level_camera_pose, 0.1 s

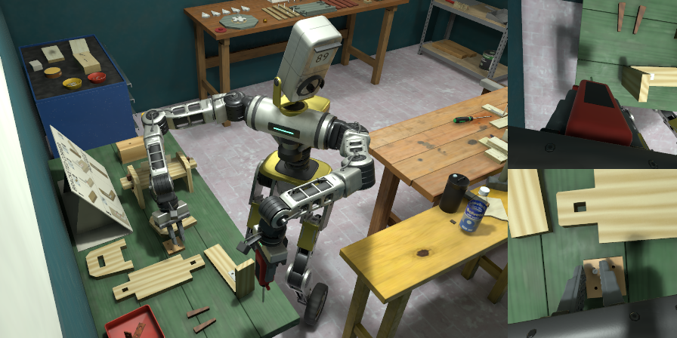R -243 1118 1012, 19 95 -26, -80 0 -60, 20. L 42 933 737, -8 100 -3, -40 0 92, 42. Base. Camera 1988, 1 63 78, 100 -1 0
R439780503519595474420500440020 L510733434492600497460500592042 B500500500

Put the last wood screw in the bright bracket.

R439783504525591466419500441020 L510733434492600497460500592032
